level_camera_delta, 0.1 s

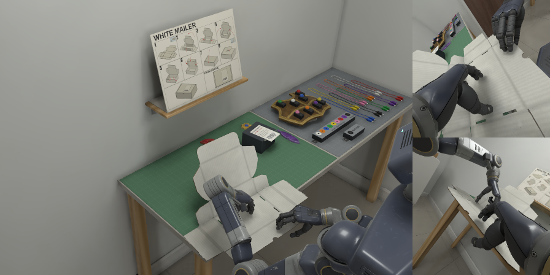R 298 1188 1083, -61 79 8, -78 -62 10, 52, tips 15 13 124, 23 80 126, 6 80 125, -10 40 66, -21 39 59. L 134 1163 1126, 1 100 1, -74 2 -67, 78, tips 15 0 124, 24 -93 126, 6 -93 126, -10 -40 66, -22 -39 60. Base. Camera 1952, 0 58 81, 100 -1 0

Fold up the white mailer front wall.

R488499507500500500501t500500500i500500500m500500500r500500499l500500500 L499519500500500500501t500500501i500500500m500500500l500500500 B500500500
